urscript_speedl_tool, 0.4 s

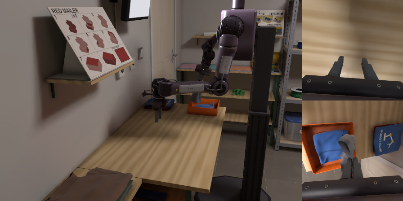R 334 517 1947, -29 95 9, -91 -31 29, 3. L 26 610 1495, -5 100 2, 30 0 95, 45. Base. Camera 1512, -1 32 95, 100 2 0

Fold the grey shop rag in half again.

speedl(in_tool([0.001, 0.009, -0.014, 0.00, 0.00, 0.00]), a=5) # right
rq_move(255) # right
speedl(in_tool([0.000, 0.000, 0.000, 0.00, 0.00, 0.00]), a=5) # left
rq_move(151) # left
set_base([0.000, 0.000, 0.000])
